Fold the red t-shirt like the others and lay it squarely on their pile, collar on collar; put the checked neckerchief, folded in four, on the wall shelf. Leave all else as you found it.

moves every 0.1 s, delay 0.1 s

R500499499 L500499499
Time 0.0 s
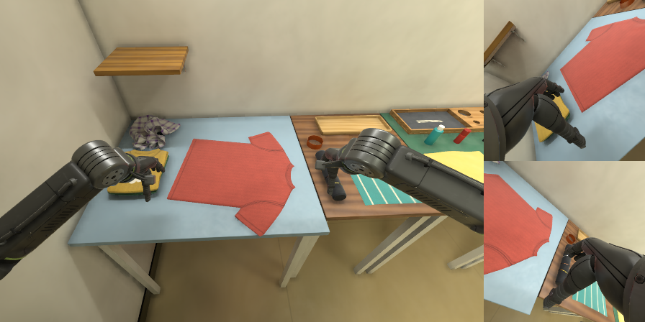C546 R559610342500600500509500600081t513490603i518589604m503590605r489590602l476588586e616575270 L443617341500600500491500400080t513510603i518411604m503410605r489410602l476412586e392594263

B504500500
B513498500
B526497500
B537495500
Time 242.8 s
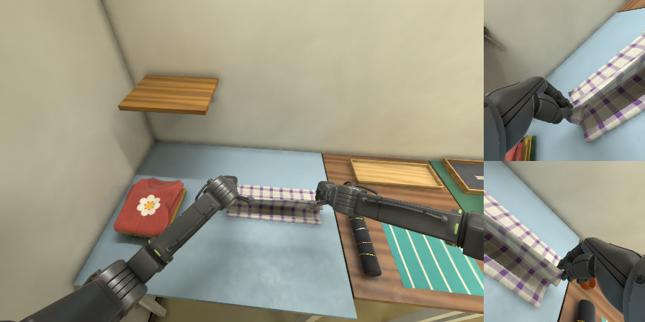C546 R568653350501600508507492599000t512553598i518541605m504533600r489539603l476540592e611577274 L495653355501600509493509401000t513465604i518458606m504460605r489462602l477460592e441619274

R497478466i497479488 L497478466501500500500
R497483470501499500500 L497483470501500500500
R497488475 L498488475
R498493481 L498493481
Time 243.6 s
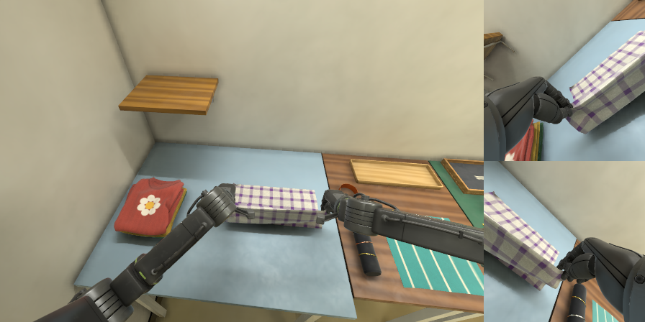C546 R567646338501599510507490599000t512553598i518540605m504533600r489539603l476540592e619574266 L494646344501600510493510401000t513465604i518458606m504460605r489462602l477460592e436622267

R502526535497500500500 L502526535497500500500
R502526534497500500500 L502526535497500500500
R502525531498500500500 L502526531498500500500
R501524529498500500500 L501525528498500500500
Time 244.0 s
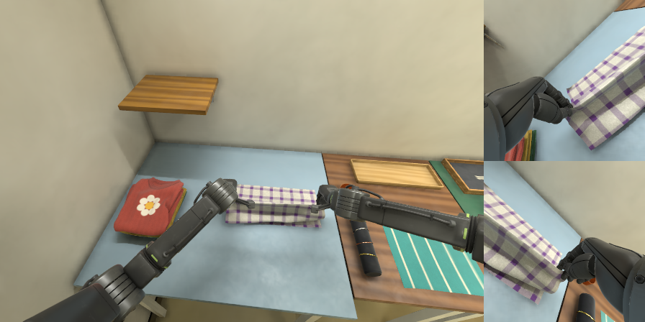C546 R568654348500600506507494600000t512553598i518540605m504533600r489539603l476540592e613577272 L495655354500600506493506400000t513465604i518458606m504460605r489462602l477460592e440620272

R501524527498500500500 L501524526498500500500
R501523526 L501523526
R501521524499501500500 L501521525499500500500
R501518523 L501519524499500500500
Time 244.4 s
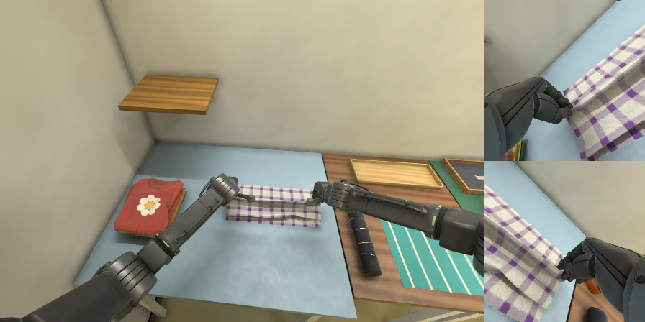C546 R568662357500600503506497600000t512553598i518540605m504533600r489539603l476540592e606581279 L495663363500600503493503400000t513465604i518458606m504460605r489462602l477460592e445617278

R501516521499500500500 L501516522
R501514519e475505517 L501514519499500500500
R501512517 L501512516
R501509515500500499500 L500510514
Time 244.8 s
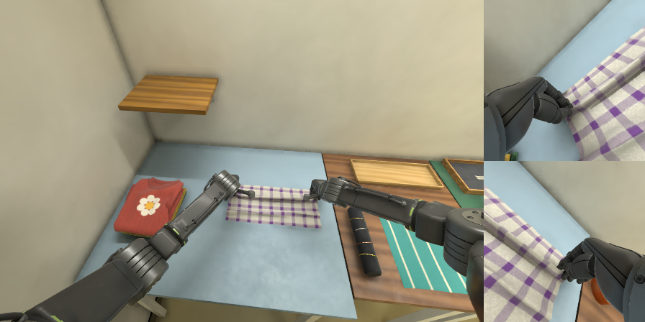C546 R569668364500600502507498600000t512553598i518540605m504533600r489539603l476540592e598584283 L496668370500600502493502400000t513465604i518458606m504460605r489462602l477460592e451614283

R501507512 L500508512
R500505510 L500506509
R500504507 L500504508
R500503506 L500503506
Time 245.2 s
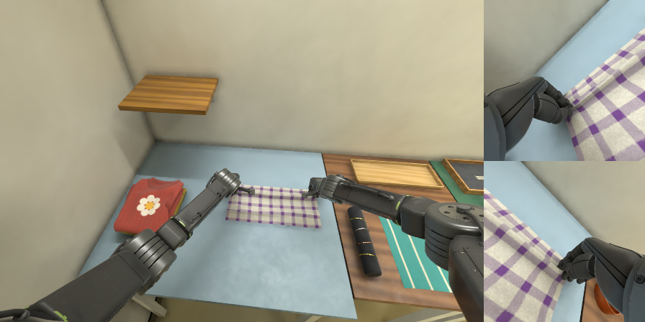C546 R569671369500600502507498600000t512553598i518540605m504533600r489539603l476540592e593585287 L496671374500600502493502400000t513465604i518458606m504460605r489462602l477460592e455611287

hold
hold
hold
R499499499
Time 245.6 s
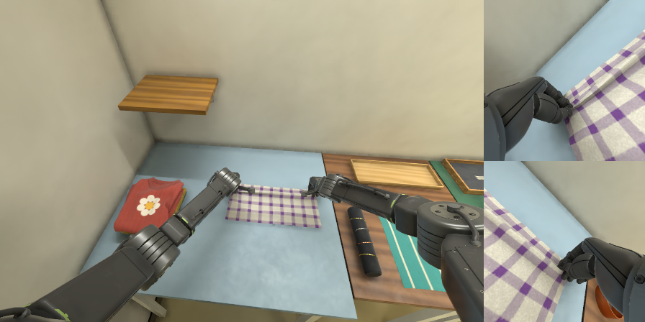C546 R569672370500600502507498600000t512553598i518540605m504533600r489539603l476540592e590585288 L496672375500600502493502400000t513465604i518458606m504460605r489462602l477460592e457609288

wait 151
R499497498
R499495498t504512491i498486493m500504502r500504500l499504501
R499491497t502490502i499502499m499515504r499512501l498513501
R499489497t501474506i501517501m499524505r500519500l500521500
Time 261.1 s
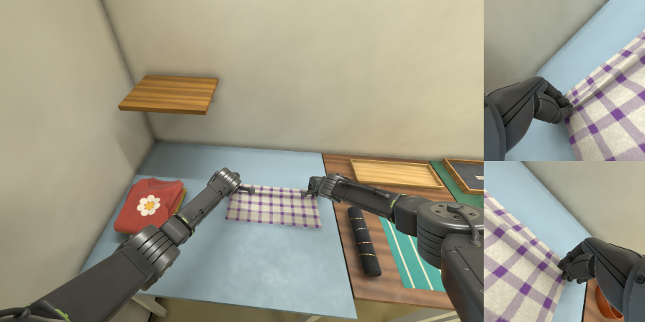C546 R569671370500600502507498600000t512553598i518540605m504533600r489539603l476540592e590585288 L496672375500600502493502400000t513465604i518457606m504460605r489462602l477460592e457609288

R500488497t501468507i500517501m499523505r500518500
R499487497t500467508m499521507l502510499
R499487497i500516502r500506499l501505499
R500486497t500470509m499517508
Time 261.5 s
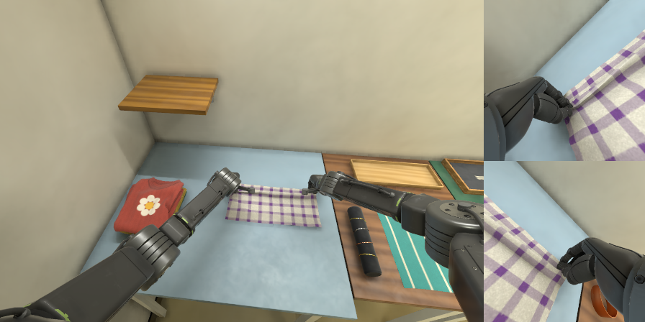C546 R569668370500600502507498600000t513548595i519545603m504538596r489559603l476560592e593583287 L496672375500600502493502400000t513465604i518457606m504460605r489462602l477460592e457609288

R499487498
R499487498i499505501m500512504
R499489498m500507501
R499491498
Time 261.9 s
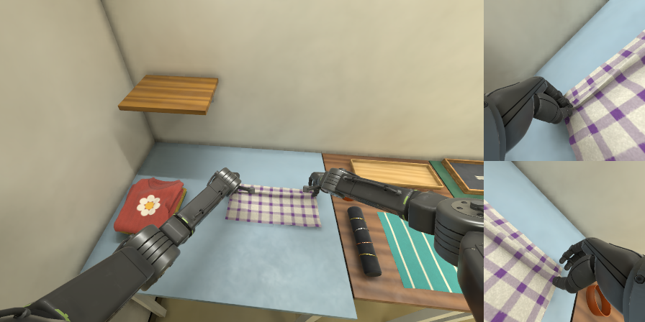C546 R569664369501600502507498600026t513519604i518560605m503556604r489561602l476563592e595581287 L496672375500600502493502400000t513465604i518457606m504460605r489462602l477460592e457609288

R499493498m500502500
hold
hold
hold
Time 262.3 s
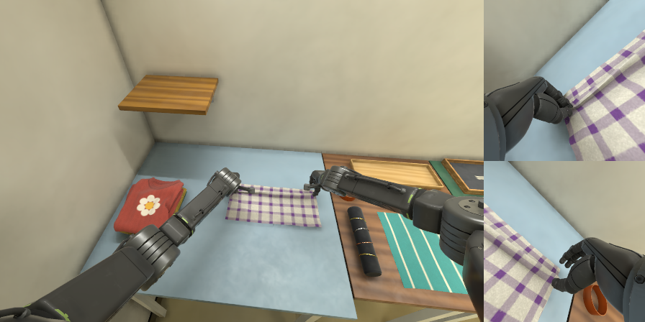C546 R569662369500600502507498600030t513518604i518560606m503561605r489561602l476563592e597580286 L496672375500600502493502400000t513465604i518457606m504460605r489462602l477460592e457609288

hold
R499502500
R500505501
R500509502
R500511503
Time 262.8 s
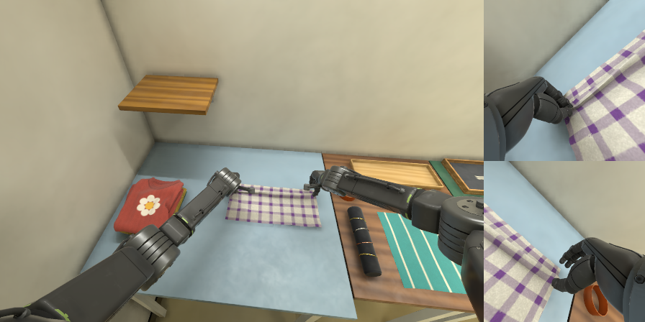C546 R569663370500600502507498600030t513518604i518560606m503561605r489561602l476563592e596580287 L496672375500600502493502400000t513465604i518457606m504460605r489462602l477460592e457609288

R499513503
R499514502
R499514500
R500513499
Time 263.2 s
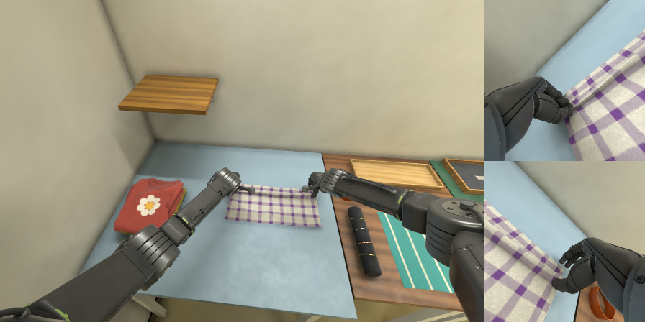C546 R569667371500600502507498600030t513518604i518560606m503561605r489561602l476563592e593583287 L496672375500600502493502400000t513465604i518457606m504460605r489462602l477460592e457609288

R499512499
R499510499
hold
hold
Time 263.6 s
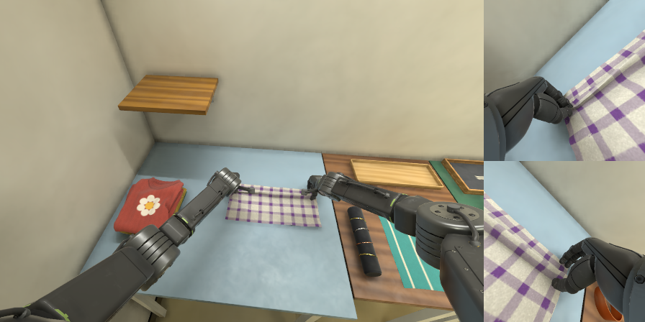C546 R569671371500600502507498600030t513518604i518560606m503561605r489561602l476563592e590586288 L496672375500600502493502400000t513465604i518457606m504460605r489462602l477460592e457609288

hold
R499500498
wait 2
Rt500505500i500494500m500495500r500495500l500494500
hold
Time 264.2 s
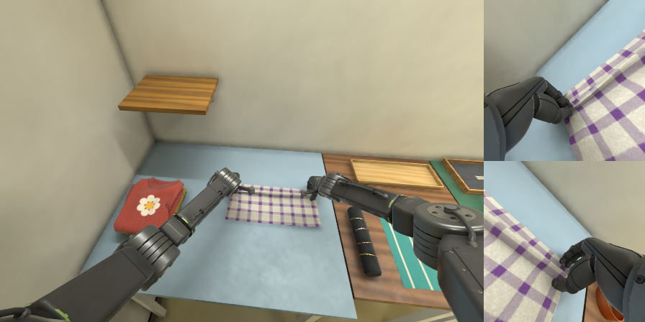C546 R569672371500600502507498600030t513518604i518560606m503561605r489561602l476563592e589586288 L496672375500600502493502400000t513465604i518457606m504460605r489462602l477460592e457609288

Rt500505500i500493500m500495500
Rt500504500i500493500m500495500r500495500l501495500
Rt500504500i500493500m500495500l501495500
Ri500493499m500495500r500495500l500495500
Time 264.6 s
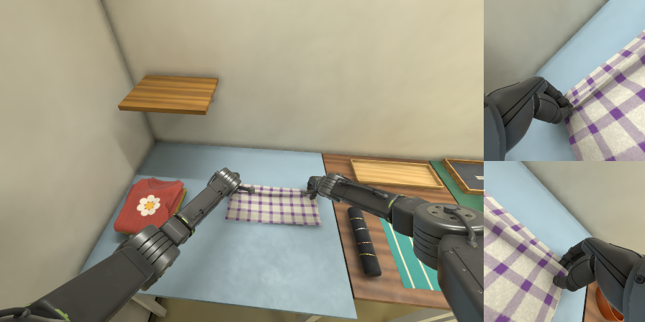C546 R569672371500600502507498600018t513523604i518553606m503555605r489556602l476556592e589586288 L496672375500600502493502400000t513465604i518457606m504460605r489462602l477460592e457609288

Rt500504500i500493499m500495500r500495500l500495500
Rt499504500i500494500m500495500r500495500l500495500
Rt499505500i500495500m500495500r501495500l500495500
Rt500505500i500494499m500495500r501495500l500495500
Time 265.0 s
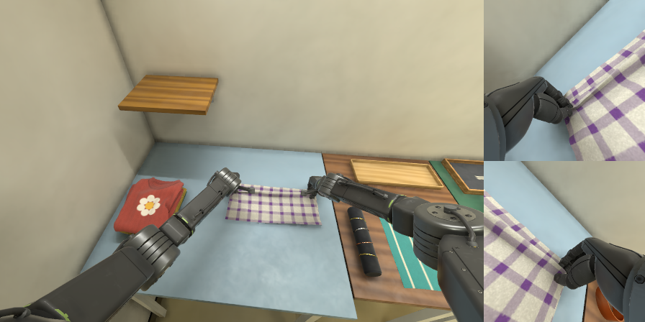C546 R569672371500600502507498600007t513528605i518545606m503549605r489550602l477550592e589586288 L496672375500600502493502400000t513465604i518457606m504460605r489462602l477460592e457609288

Rt500505500i500494498m500495500r500495500l500495500
Rt500506500m500494500r500495500l500495500
Rt500507500m500494500r500495500l500495500
Rt500506499i499498499m500498499r500494500l500496500
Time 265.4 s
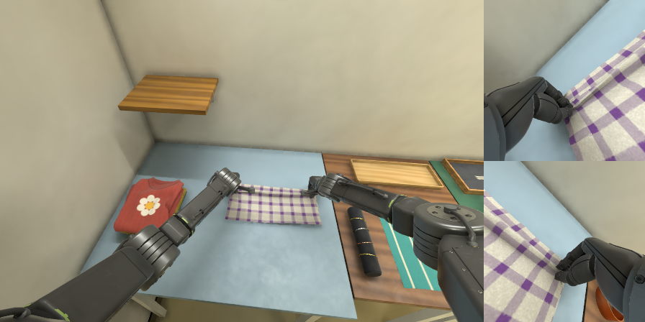C546 R569672371500600502507498600000t512530605i519542605m503543606r489544602l476544592e589586288 L496672375500600502493502400000t513465604i518457606m504460605r489462602l477460592e457609288

Rt501512496i498493497m501497498r500496500
Rt502519492i498489495m501495497
Rt503523491i498486494m501493497
hold
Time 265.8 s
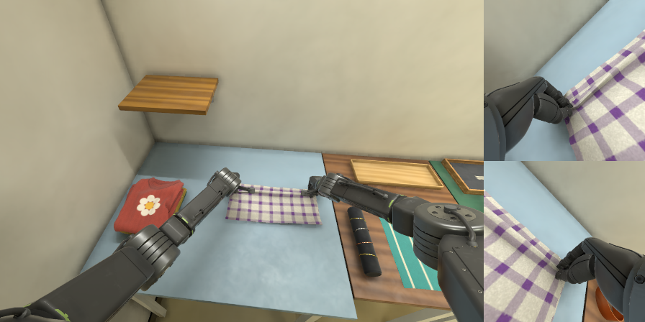C546 R569672371500600502507498600000t512532605i518542605m503541605r489538602l476540592e589586288 L496672375500600502493502400000t513465604i518457606m504460605r489462602l477460592e457609288

hold
hold
hold
R499498498
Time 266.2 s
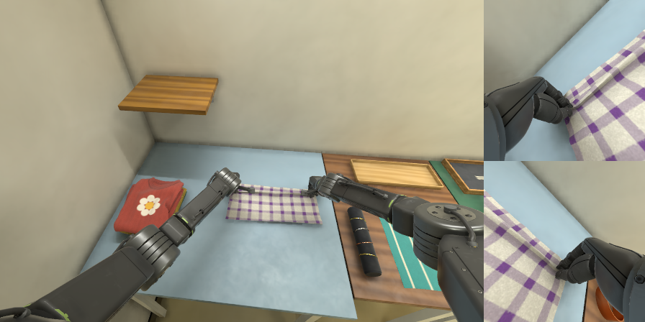C546 R569672371500600502507498600000t512532606i518542605m503540606r490538602l476540592e589586288 L496672375500600502493502400000t513465604i518457606m504460605r489462602l477460592e457609288

hold
R500498497
hold
hold
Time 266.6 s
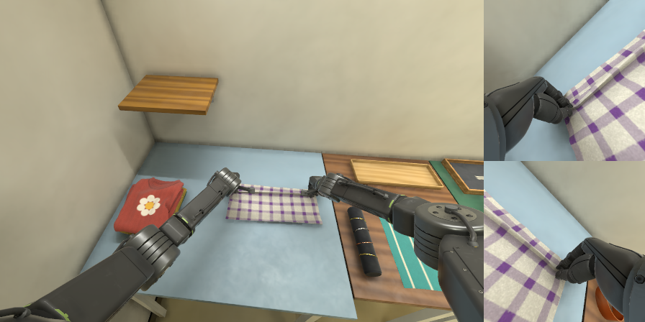C546 R569672371500600502507498600000t512532606i518542605m503540606r490538602l476540592e589586288 L496672375500600502493502400000t513465604i518457606m504460605r489462602l477460592e457609288

R499499498
hold
R499499498
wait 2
R500498497502500500500 L499498499502500500500
R500497496505500500500e505500497 L499497498505500499500
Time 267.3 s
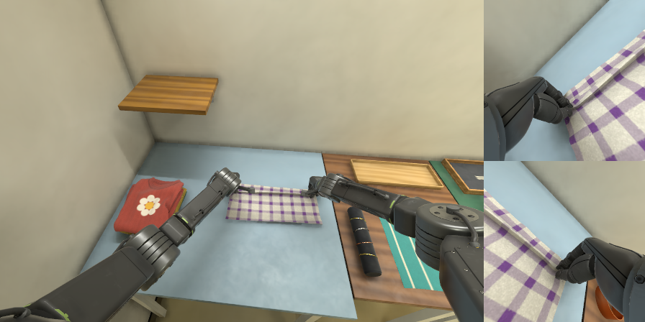C546 R569672370500600502507498600000t512532606i518542605m503540606r490538602l476540592e590586287 L496672375500600502493502400000t513465604i518457606m504460605r489462602l477460592e457609288

R500496495507500500500 L499495497508500499500
R499494495509500499500 L498494497510500499500
R499493494511500499500 L499493496511500499500
R499492494512500499500 L499493496512500499500
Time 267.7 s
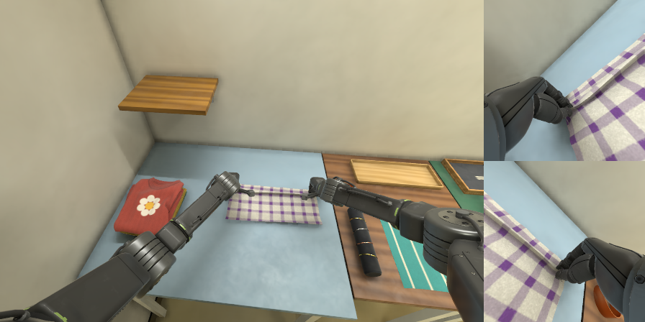C546 R569671370501600509507491599000t512532606i518542605m503540606r490538602l476540592e593587285 L496671375501599510493510401000t513465604i518458606m504460605r489462602l477460592e454612286

R500493494513500500500 L499493496512500499500
R500492494514500500500 L499493496513500499500e491509488
R500492494514500499500 L499493496513500499500
R500492494514500499500 L499493496513500499500
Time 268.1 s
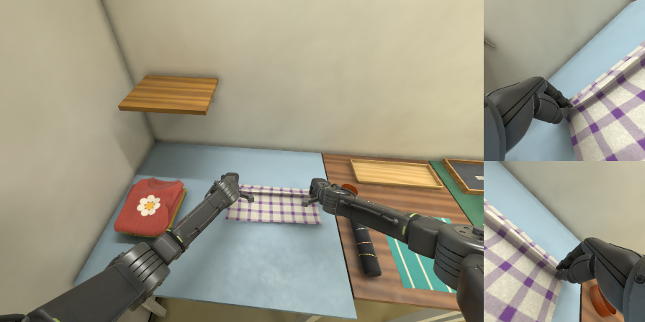C546 R569668369502597523507477597000t512532606i518542605m503540606r490538602l476540592e597590280 L496669375502597523494523403000t513465604i518458606m504460605r489462602l477460592e452615281

R500493495513500499500 L498493497513500499500
R500494495512500499500 L498494497512500499500
R500495495510500499500 L499494497510500499500
R500495496509500500500 L499496497509500499500
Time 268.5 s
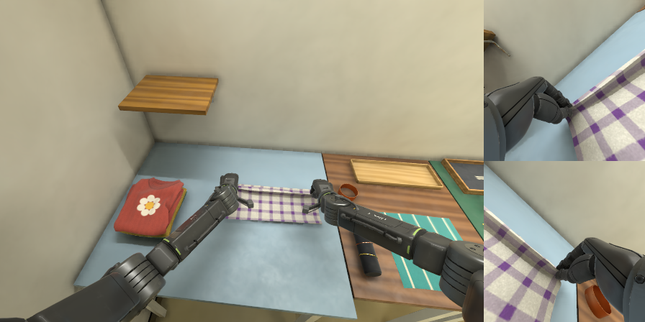C546 R570666368503593536506464593000t512532606i518542605m503540606r490538602l476540592e600595274 L496667375503593536494536407000t513465604i518458606m504460605r489462602l477460592e450618277

R500496497506500500500
L499498498
hold
hold
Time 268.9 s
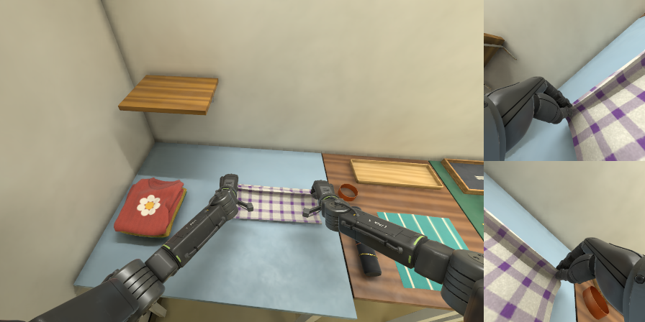C546 R570665367503591542506458591000t512532606i518542605m503540606r490538602l476540592e600597271 L496666374503591542494542409000t513465604i518458606m504460605r489462602l477460592e450620275

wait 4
R500500500
hold
hold
hold
R500500499501500500500 L499501500501500500500
R500502500502500500500 L499502501502500500500
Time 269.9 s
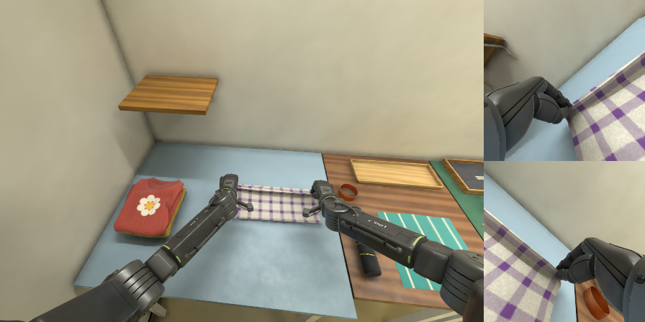C546 R570666367503591542506458591000t512532606i518542605m503540606r490538602l476540592e600598271 L496666374503591542494542409000t513465604i518458606m504460605r489462602l477460592e449620274

R500504500 L499504502
R499505500502500499500 L500505501502500500500
R499506499501500500500e495502503 L499506501501500500500
R499506499499500500500 L499506499499500500500
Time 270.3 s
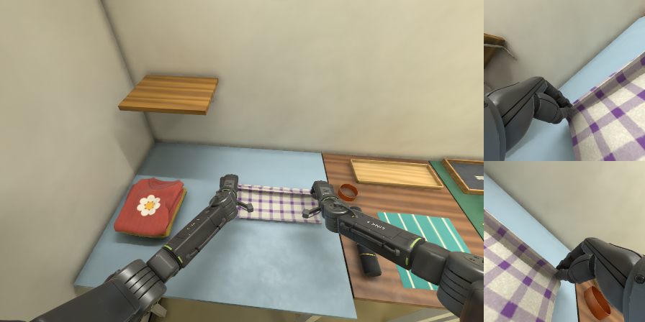C546 R570667368503590543506456590000t512532606i518542605m503540606r490538602l476540592e599599271 L496667375503590543494544410000t513465604i518458606m504460605r489462602l477460592e451620275

R499507497496500500500 L499507498496500500500
R499507495494500500500 L499508497494500500500
R499507494492500500500 L499507497492500501500
R500505495491500501500 L499506497491500501500
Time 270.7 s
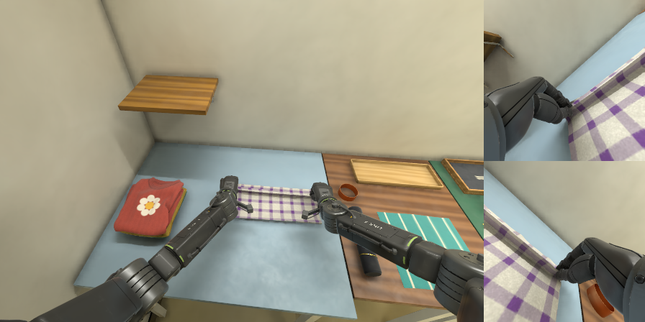C546 R570669367503591541506459591000t512532606i518542605m503540606r490538602l476540592e598598272 L496669375503591541494541409000t513465604i518458606m504460605r489462602l477460592e451619275

R500504497489500501500 L499504498489500501500
R500503499487500501500 L499503500487500501500
R500502501487500501500 L499501502487500501500
R500501501487500500500 L500500502487500501500
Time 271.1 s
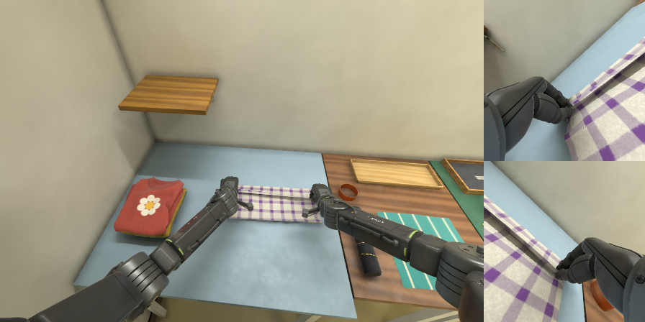C546 R570671366502595531507469595000t512532606i518542605m503540606r490538602l476540592e598596275 L495672374502595530494531405000t513465604i518458606m504460605r489462602l477460592e451618278

R500500501488500500500 L499500502488500501500
R500500501489500500500 L500499502490500500500
L499499501493500500500
L499499500
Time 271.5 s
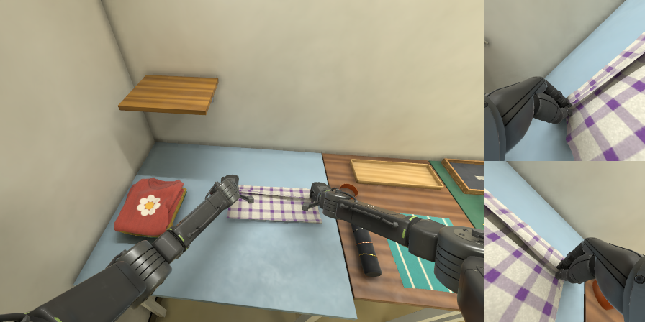C546 R570672366501598518507482598000t512532606i518542605m503540606r490538602l476540592e597591280 L496672375501598517493517402000t513465604i518458606m504460605r489462602l477460592e453614283

hold
hold
hold
R500498500 L499498499
R500497502502500500500 L499497499502500500500
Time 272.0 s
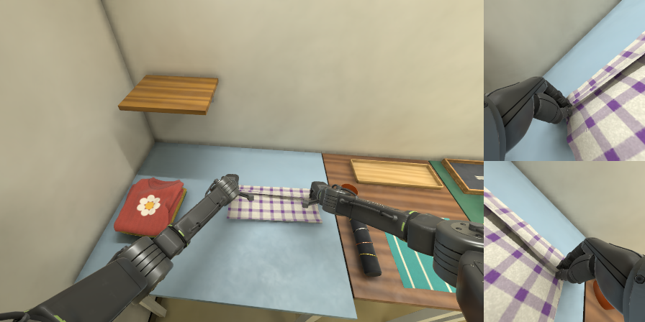C546 R570672366501599514507486599000t512532606i518542605m503540606r490538602l476540592e596589281 L496672375501599514494514401000t513465604i518458606m504460605r489462602l477460592e453613284

R500496503503500500500 L498496499503500500500
R500496504504500500500 L498496499504500500500
R501496505504500500500 L499497500504500500500
R501497505504500500500 L499498500
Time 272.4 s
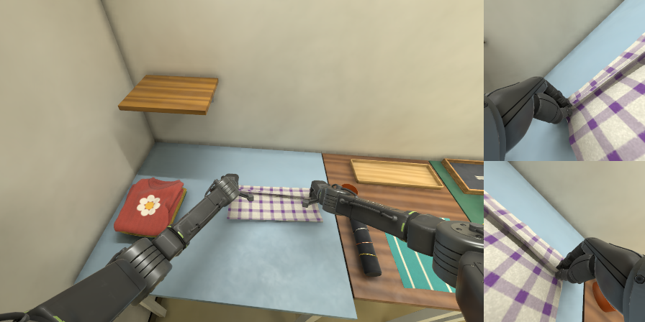C546 R570671367501599516507483598000t512532606i518542605m503540606r490538602l476540592e596590281 L495671375501599517493517402000t513465604i518458606m504460605r489462602l477460592e452614283

R501498506501500500500 L499499500501500500500
R500500506497500500500 L499500501497500500500
R500501506494500500500 L499501501494500500500
R500502506492500500500 L499502502492500500500
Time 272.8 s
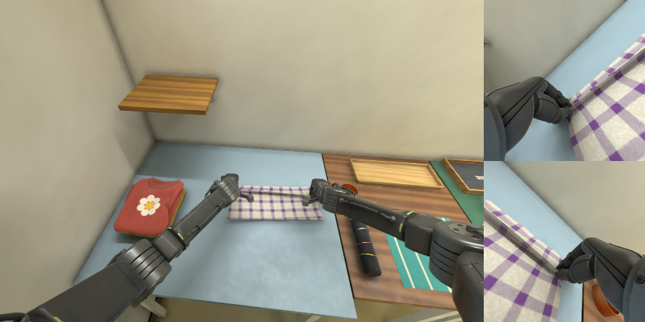C546 R570671370501598518507482598000t512532606i518542605m503540606r490538602l476540592e595590282 L495671375501598518493518402000t513465604i518458606m504460605r489462602l477460592e452614283

R500503505492500500500 L499502501492500500500
R500502504493500500500 L499502501493500501500
R500501502495500500500 L499502500495500501500
hold
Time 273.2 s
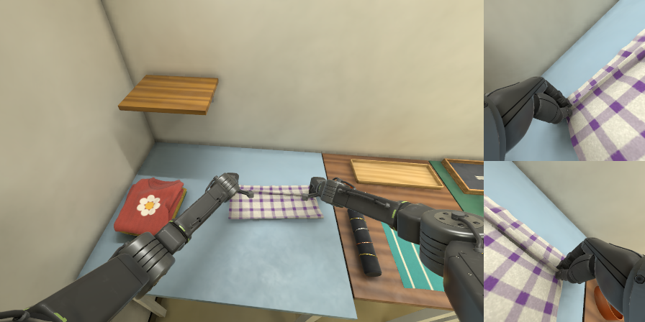C546 R570672371501600510507490599000t512532606i518542605m503540606r490538602l476540592e591588286 L495672376501600510493510401000t513465604i518457606m504460605r489462602l477460592e454612286

hold
hold
hold
hold
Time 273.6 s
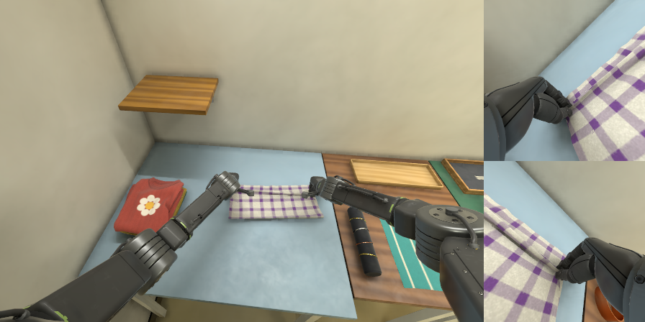C546 R570672372501600507507493600000t512532606i518542605m503540606r490538602l476540592e590587287 L495672376501600507493507400000t513465604i518457606m504460605r489462602l477460592e455611287

R500501500t502519493i499490496m500498498r500503501l499502501 L499500500t505467479i497522488m500509494r500498501l499498500
R500502501t501503497i500505500m500510500r499510501l497511502 L499501502t502484491i499507496m500498498r499490501l498491501
R500502502t501485500i500520501m500522501r498524501l499525501 L499502503t500507499i499488500m499488500r499484501l499483501
R500502502t500478499i500524500m500526501r500527499l501526499 L499501504t500516501i499484500m499485500r500481500l500481500
R499501502t500475499i499524498m500520499 L500500504t499520502i499483500m499484501l501488499
